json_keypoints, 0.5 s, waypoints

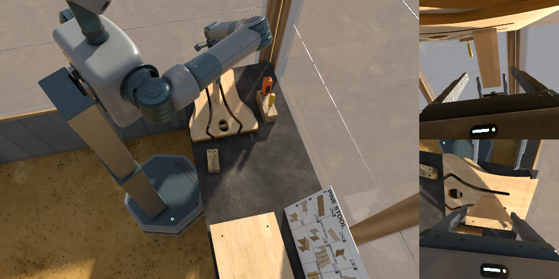R 548 53 982, 0 -1 -100, 50 87 -1, 128. L 417 130 893, 87 -50 2, 50 87 -1, 128. Base. Camera -110 -730 2099, 29 39 -88, 75 -66 -5
{"right": {"points": [548.2, 53.9, 1101.6, 510.7, -10.9, 982.1, 585.0, 117.1, 981.1]}, "left": {"points": [312.4, 189.9, 890.0, 453.3, 194.5, 892.0, 379.9, 66.3, 893.9]}, "base": [0.0, 0.0, 0.000]}

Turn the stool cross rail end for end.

{"right": {"points": [547.1, 53.1, 1101.9, 519.8, 7.0, 981.7, 574.2, 100.3, 982.1]}, "left": {"points": [313.0, 188.7, 889.8, 453.8, 193.2, 892.1, 380.3, 65.0, 893.0]}, "base": [0.3, -0.7, 0.000]}
